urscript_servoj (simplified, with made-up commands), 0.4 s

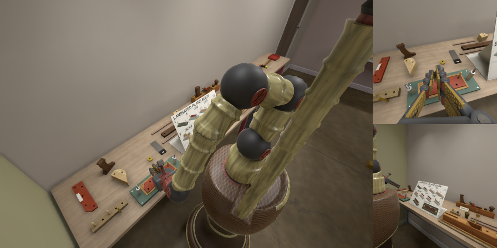R joints -59 -16 74 102 -83 54 -23, 409 199 164, 74 -32 -58, -41 -91 -2, 6. Torso joints 350. Base. Camera 50 516 914, 36 -63 -69, -86 -51 2
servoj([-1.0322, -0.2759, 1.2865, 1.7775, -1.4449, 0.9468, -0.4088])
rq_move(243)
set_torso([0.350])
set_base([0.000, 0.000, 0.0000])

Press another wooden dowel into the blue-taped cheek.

servoj([-0.9489, -0.3165, 1.4499, 1.8278, -1.6007, 0.9292, -0.1968])
rq_move(254)
